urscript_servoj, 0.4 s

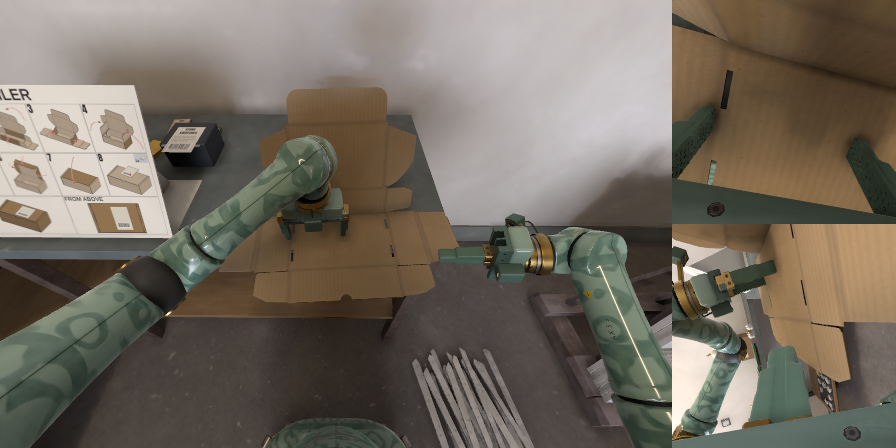R joints 10 32 6 110 133 -98 47, 431 -204 59, 16 94 -29, 3 -30 -95, 0. L joints 60 9 -52 94 96 -145 120, 519 45 16, 13 1 -99, 8 -100 0, 110. Torso joints 239. Base. Head 0 52. Camera 184 0 466, 62 0 -78, 0 -100 0
servoj([0.1832, 0.5603, 0.1128, 1.9132, 2.3260, -1.7159, 0.8259]) # right
rq_move(255) # right
servoj([1.0544, 0.1569, -0.9124, 1.6347, 1.6832, -2.5272, 2.0914]) # left
rq_move(1) # left
set_torso([0.239])
set_base([0.000, 0.000, 0.0000])
set_head([0.0004, 0.9009])

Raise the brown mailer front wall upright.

servoj([-0.1724, 0.3051, 0.1932, 2.2010, 2.0687, -1.5861, 0.7187]) # right
servoj([1.0459, 0.1567, -0.9184, 1.6218, 1.6544, -2.4982, 2.0636]) # left
rq_move(0) # left
set_torso([0.238])
set_base([0.000, 0.000, -0.0001])
set_head([-0.0006, 0.9013])
